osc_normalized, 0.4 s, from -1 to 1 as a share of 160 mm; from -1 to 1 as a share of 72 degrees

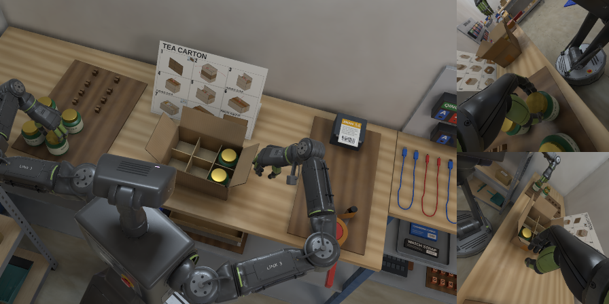R 472 -92 245, -1 0 -100, -32 95 0, 18, tips 15 30 125, 21 63 125, 4 63 125, -12 64 121, -28 66 109. L 130 603 105, 0 -1 -100, -41 91 0, 47, tips 15 -15 124, 24 -77 125, 6 -78 126, -10 -40 61, -21 -40 55. Base. Camera -219 -421 1582, 43 30 -85, 66 -75 7

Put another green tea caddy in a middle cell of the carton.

[-0.003, 0.000, 0.001, 0.000, 0.000, 0.000, 0.63, 0.000, 0.000, 0.000, 0.000, 0.000, 0.000, 0.000, 0.000, 0.000, 0.000, 0.000, 0.000, 0.000, 0.000, 0.000, 0.373, -0.307, 0.295, 0.000, 0.001, -0.021, 0.32, -0.004, -0.006, -0.001, 0.000, 0.000, 0.000, 0.000, 0.000, 0.000, 0.001, -0.003, -0.019, -0.004, -0.004, -0.017, 0.000, 0.000, 0.000]
